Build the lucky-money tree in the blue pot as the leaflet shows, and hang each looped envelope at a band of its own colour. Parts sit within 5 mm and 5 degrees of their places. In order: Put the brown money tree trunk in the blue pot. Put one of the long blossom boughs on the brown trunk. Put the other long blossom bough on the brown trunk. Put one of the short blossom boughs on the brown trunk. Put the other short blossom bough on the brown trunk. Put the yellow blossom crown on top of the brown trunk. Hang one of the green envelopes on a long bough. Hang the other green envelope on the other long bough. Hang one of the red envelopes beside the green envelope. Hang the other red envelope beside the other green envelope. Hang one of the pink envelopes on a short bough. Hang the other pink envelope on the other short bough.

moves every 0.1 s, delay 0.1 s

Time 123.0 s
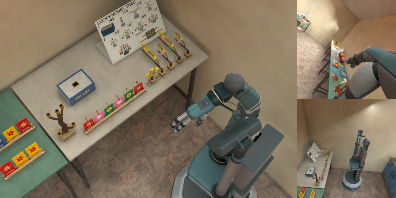C561 R526849421460588474421452462096t515488623i521606624m504606625e599899465

R500478500e499478499
R500480500e501479501
R500479500e500479500
R500479500e501479500
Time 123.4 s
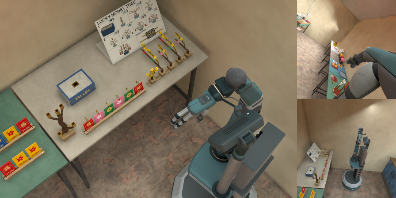C561 R526841421460588474421452462096t515488623i521606624m504606625e599890465

R500479500e501479500
R500479500e501479500
R501480501e502479501
R500482500e504480502
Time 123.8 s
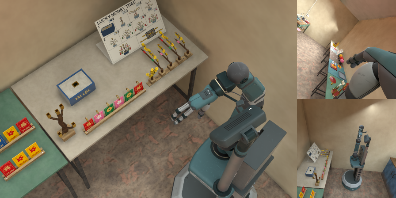C561 R526832421460588474421452462096t515488623i521606624m504606625e599881465

R500484500e507481504
R500488500e505485503
R500491500e502490501
R500494500e499495500
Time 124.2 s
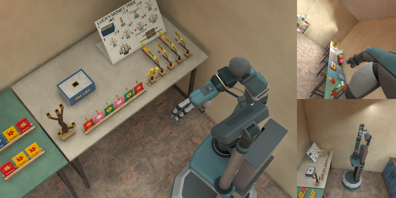C561 R526826421460588474421452462096t515488623i521606624m504606625e601875467

hold
hold
hold
R500498500
R500495500e500496500
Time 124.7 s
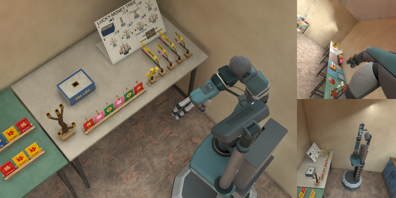C561 R526825421460588474421452462096t515488623i521606624m504606625e601874466

R500491500e501491500
R500487500e501486501
R500483500e501483500
R500479500e499480500
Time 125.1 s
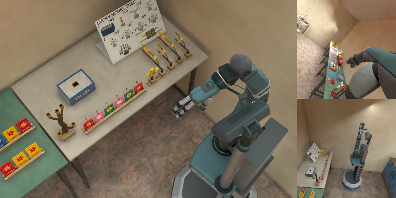C561 R526821421460588474421452462096t515488623i521606624m504606625e601869466

R500476500e496478497
R500474500e493478496
R500475500e494478496
R500478500e498479499
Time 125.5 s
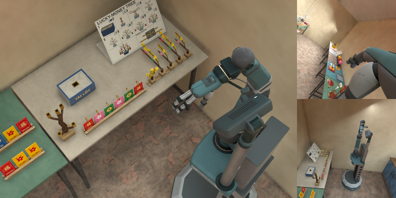C561 R526810421460588474421452462096t515488623i521606624m504606625e598859465

R500479501e500480500
R501480501e502480501
R500480500e501480501
R500480500e501480501
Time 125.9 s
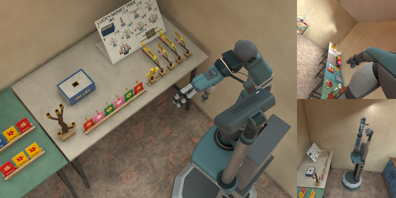C561 R526801421460588474421452462096t515488623i521606624m504606625e599850465

R500479500e500479500
R500478500e499479499
R500479500e500479500
R500480500e502479501
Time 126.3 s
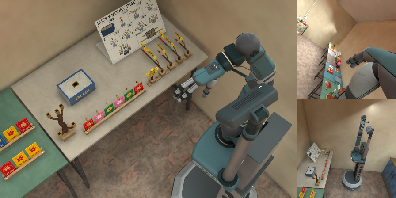C561 R526792421460588474421452462096t515488623i521606624m504606625e598841465

R500479500e501479500
R500479500e501479500
R500479500e500479500
R500478500e499479499
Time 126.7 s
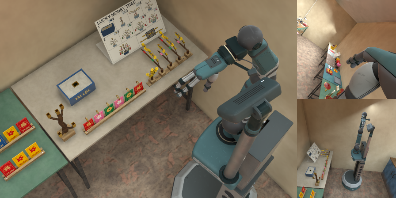C561 R526783421460588474421452462096t515488623i521606624m504606625e599832465

R500479500e501479500
R500480500e502479501
R500478501e499479500
R500478501e499479499
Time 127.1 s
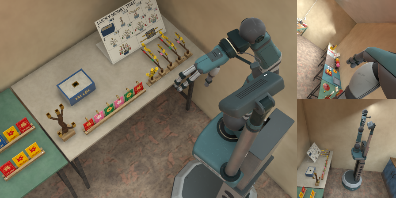C561 R526774421460588474421452462096t515488623i521606624m504606625e598823465

R500480500e501480501
R500480500e501480501
R501479500e500479500
R500479500e501479500
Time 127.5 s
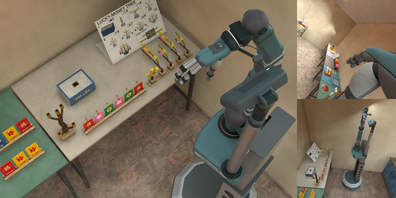C561 R526765421460588474421452462096t515488623i521606624m504606625e599814465

R500479500e501479501
R500481500e503479502
R500484500e507481504
R500488500e507485504
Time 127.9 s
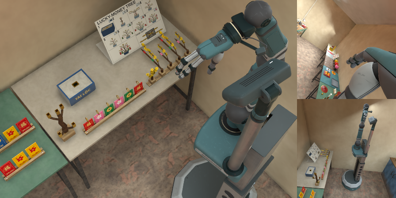C561 R526757421460588474421452462096t515488623i521606624m504606625e600805466

R500493500e503491502
R500497500
hold
hold
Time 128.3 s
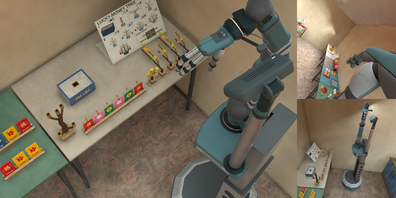C561 R526754421460588474421452462096t515488623i521606624m504606625e601803467

hold
hold
B502500503
R500499500 B505500508
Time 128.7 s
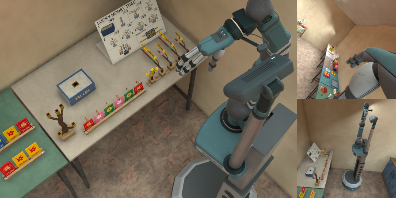C561 R526754420460588474421452461096t515488623i521606624m504606625e601803467

B509500515
B512500522
B516500528
B520501533
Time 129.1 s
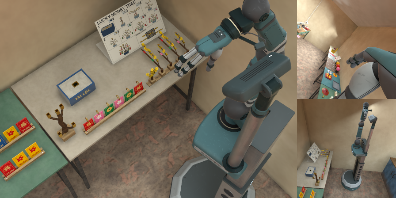C561 R524754420461588472423452457096t515488623i521606624m504606625e596803470

B523501539
B526501544
B529501548
B532502554
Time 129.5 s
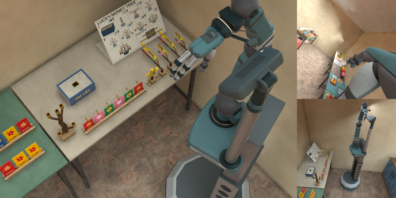C561 R520754418465588467429452448096t515488623i521606624m504606625e584803477

B535502560
B537502563
B540503566
R500500499 B542503571
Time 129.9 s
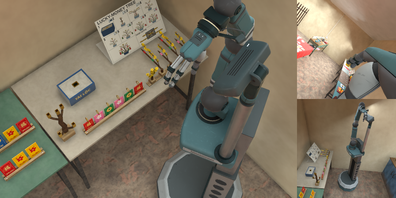C561 R514754412473588460443452433096t515488623i521606624m504606625e566803483

B544503573
B545503576
B547504580
B549504582
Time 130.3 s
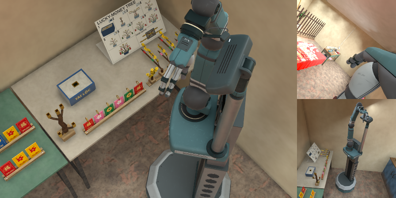C561 R509754406482588456457452423096t515488623i521606624m504606625e543803487

B550504582
B550504583
B550504585
B551505585
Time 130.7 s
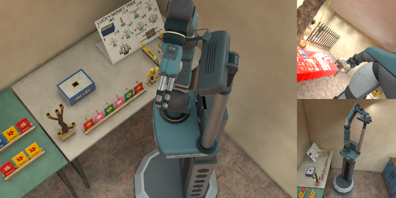C561 R504754398494588452478452415096t515488623i521606624m504606625e518803484

B551505585
B550504583
B549504582
B549504582
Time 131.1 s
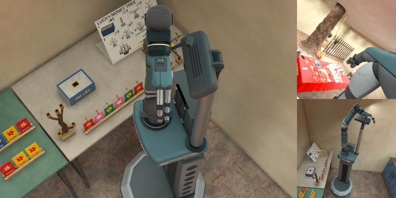C561 R502754388506588452500452412096t515488623i521606624m504606625e493803476

R502500500 B548504581
B547504578
R500500500500500500500 B545504575
B543504571
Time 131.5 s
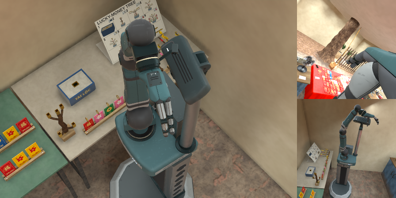C561 R503754379517588455522452415096t515488623i521606624m504606625e473803462

B540504567
B538503563
B536503558
B534503554
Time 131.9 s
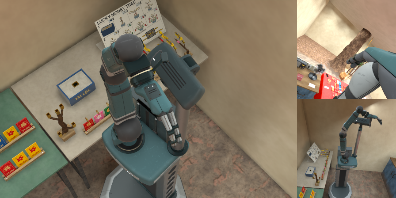C561 R505754372526588460538452421096t515488623i521606624m504606625e459803447

B531503549
R501500500 B527502543
B524502536
B521502531
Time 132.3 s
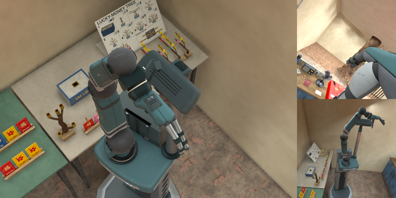C561 R508754367532588464550452427096t515488623i521606624m504606625e451803434

B518501525
B514501520
B510501516
R500500501 B507501511
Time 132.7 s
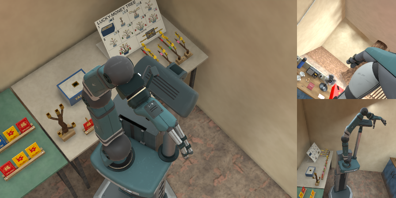C561 R508754364534588466555452431096t515488623i521606624m504606625e448803428

B504501506
B501501501
B498501497
B497501493
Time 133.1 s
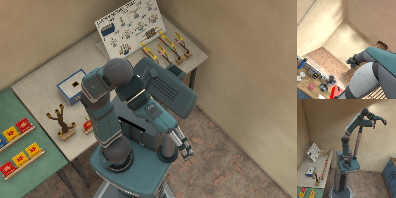C561 R508754363534588466554452431096t515488623i521606624m504606625e447803427

B497501489
B497501484
B496501478
B494501473
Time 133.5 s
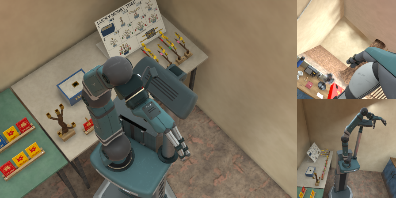C561 R505754363532588464551452428096t515488623i521606624m504606625e448803429

B493501468
B493501465
B493501461
B492501456
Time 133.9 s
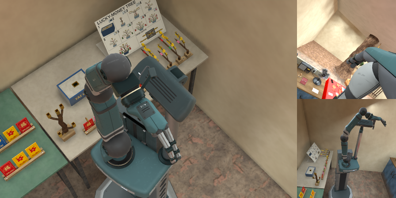C561 R500754362528588461543452423096t515488623i521606624m504606625e450803434

R499500499 B491501451
B490502447
R500499501500500500500 B489502444
B488502442
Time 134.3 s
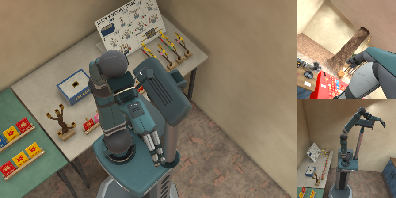C561 R491754361521588457529452417096t515488623i521606624m504606625e454803440

B488502439
B488502435
R499500500 B487502431
B487502428
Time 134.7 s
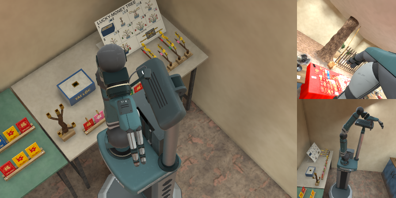C561 R479754362511588453510452413096t515488623i521606624m504606625e460803447

B486502426
R500500500500500500500 B486502423
B485503421
B485503420
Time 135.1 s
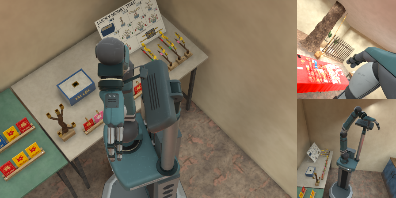C561 R469754366501588452491452412096t515488623i521606624m504606625e469803453

B484503420
B484503419
B484503418
B484503418
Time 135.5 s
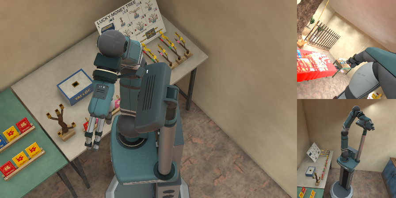C561 R457754373489588453469452418096t515488623i521606624m504606625e480803457

B484503417
B484503417
B484503417
B484503418
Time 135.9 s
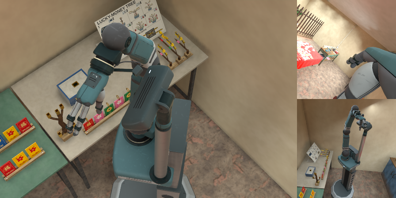C561 R448754383477588458448452429096t515488623i521606624m504606625e492803459

B484503419
B484503421
B485503422
B486503424
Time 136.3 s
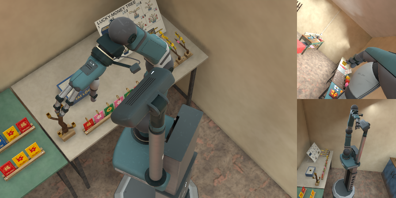C561 R441754397466588467430452447096t515488623i521606624m504606625e503803457

B486503424
B486503426
B486503427
B487503429
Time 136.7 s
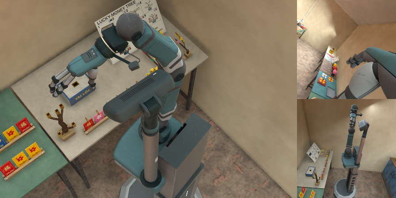C561 R439754407459588475421452462096t515488623i521606624m504606625e514803452

B488503431
B488503433
B489503435
B489503438
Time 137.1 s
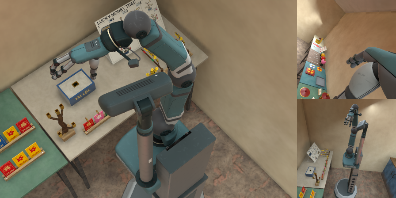C561 R438754418455588484414452480096t515488623i521606624m504606625e521803447

B489503441
B489503444
B491503449
B491503452
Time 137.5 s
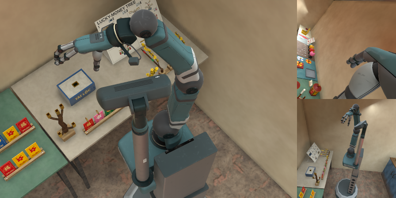C561 R440754427453588492412452495096t515488623i521606624m504606625e527803441

B492503455
R500500500 B492503459
B493503463
B494503467
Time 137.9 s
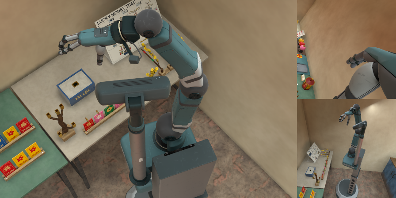C561 R442754434452588498412452506096t515488623i521606624m504606625e530803436

B495503472
B495503475
R500500500 B496503480
B497503484
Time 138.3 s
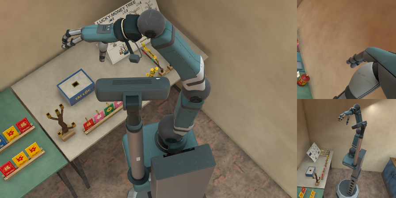C561 R444754437452588501413452512096t515488623i521606624m504606625e531803433

B498503489
B499503493
hold
hold
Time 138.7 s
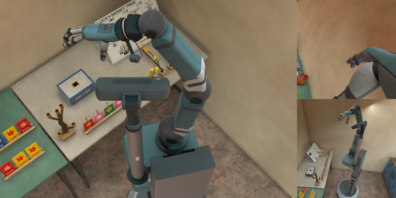C561 R444754438452588502413452514096t515488623i521606624m504606625e532803433

hold
hold
hold
R498503501501500499500t500501500i500499500m500499500 B500500500
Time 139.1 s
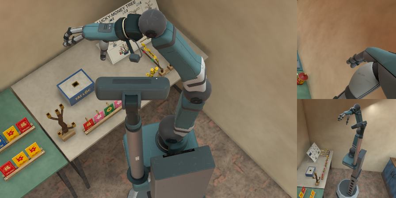C561 R444754438452588502413452514096t515488623i521606624m504606625e532803433

R485522504505498494500t500512501i500488501m500488500
R471542509510495488500t500511501i500487501
R465551511512494485500t500514501i500487501m500488500
R464552511512493486500t500511500i500490500m500488500
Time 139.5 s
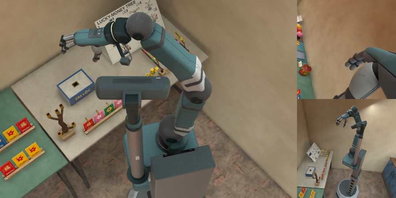C561 R435769442466593510406465504079t515500624i521592626m504595625e531803433

R466553512511493487500t500510501i500494501m500497500
R468553513511493488500t500504500i500498500m500497500
R468553512510492490500t500510500i500495500m500497500
R467554511509493491500t501522497i500486499m500491499
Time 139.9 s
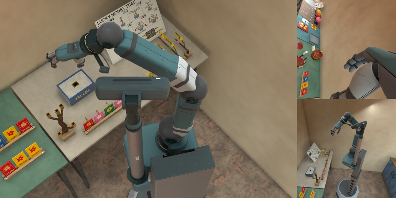C561 R421792448481596522402483489063t515509625i521586626m504589625e527802433

R469554511508493492500t500503500i500499500m500498500
R471555512507494494500t500492500m500499500
R473556512506495496500i500508500m500502501
R475556511505496497500m500501500
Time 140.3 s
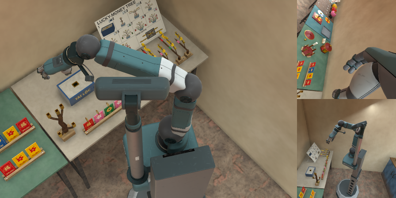C561 R409816454489595530402495479059t515511625i521584626m504585625e523802433

R477557511505497499500
R480559510504497500500t500499500
R484560510503498501500
R487560509503499501500
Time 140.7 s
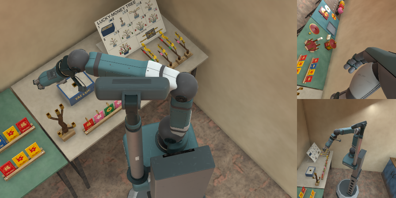C561 R400842459489593536403498475063t515508625i521586626m504586625e520801434

R489561508502499502500
R491562508502499502500
R494563508503499502500
R496563507503499502500
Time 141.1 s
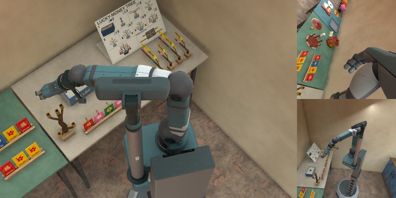C561 R396872463486591539404496473063t515508625i521586626m504586625e515801435

R498563506503498501500
R499562506503498501500
R499563506504498502500
R500563505504497502500
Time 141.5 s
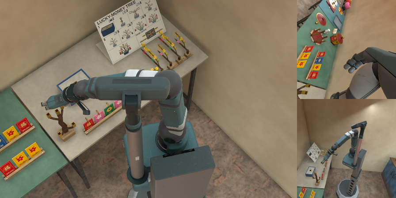C561 R395896466484589543404496471063t515508625i521586626m504586625e503802437

R501563505505497501500
R501563505505496501500
R500564505506496502500
R499564506506496503500
